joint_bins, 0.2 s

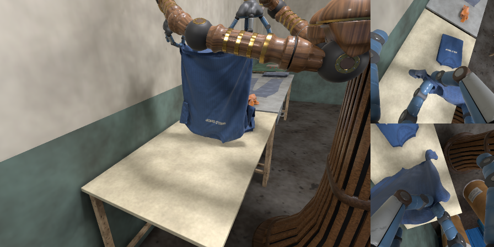R joints 56 115 -53 123 132 -103 -29, 429 -168 1450, 0 0 -100, -33 94 0, 0, tips 0 -10 175, 116 0 177, 1 9 173, -116 0 177. L joints 6 100 -63 53 106 -88 122, 810 -169 1450, 0 -61 -79, -34 -74 57, 0, tips 0 11 175, 116 0 176, 0 -9 173, -115 0 177. Torso joints 422. Base. Camera 219 1002 1492, 42 -82 -39, -90 -43 -6

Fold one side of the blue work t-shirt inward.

121 128 121 133 124 136 135 1 128 128 128 128 128 128 128 128 128 128 128 128 134 124 127 137 125 127 128 0 128 128 128 128 128 128 128 128 128 128 128 128 128 128 128 128
